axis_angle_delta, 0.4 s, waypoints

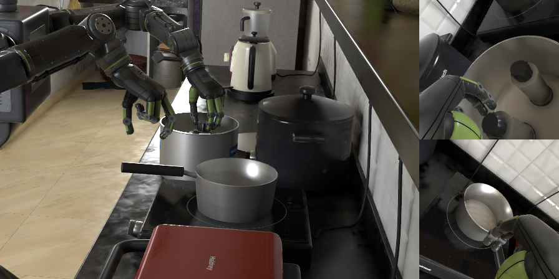R 398 -325 218, 0 0 -100, 98 -18 0, 56, tips 15 11 124, 24 83 126, 7 82 126, -10 40 66, -22 39 60. L 512 62 126, 1 1 -100, -68 73 0, 41, tips 15 -19 124, 24 -75 125, 6 -75 125, -10 -41 65, -22 -40 58. Base. Camera 514 -1697 635, 1 95 -30, 100 0 4

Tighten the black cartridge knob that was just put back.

right position: 0.0 0.0 0.0; gripper: 5.7; thumb: 0.0 -0.1 0.0; index: 0.0 0.0 0.0; middle: 0.0 0.0 0.0; ring: 0.0 0.0 0.0; little: 0.1 0.0 0.0
left position: 0.0 -0.1 0.0; rotation: -0.01 0.01 1.00 42.3; gripper: 4.2; thumb: 0.0 0.0 0.0; index: 0.0 0.0 0.0; middle: 0.1 0.0 0.0; ring: 0.0 0.1 0.1; little: 0.0 0.0 0.1
base: 0.1 0.0 0.0
